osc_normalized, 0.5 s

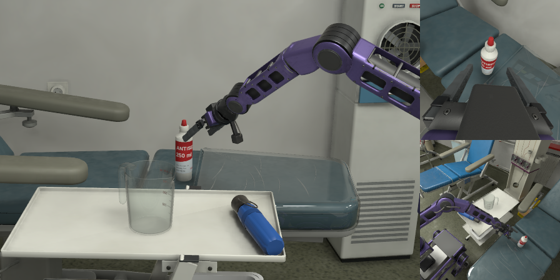R 559 -565 164, 35 -69 -64, -88 -47 1, 80. Camera 842 1350 825, -15 -93 -33, -99 16 2

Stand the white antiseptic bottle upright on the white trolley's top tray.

[0.175, -0.300, -0.253, 0.010, -0.007, -0.002, -1.00]
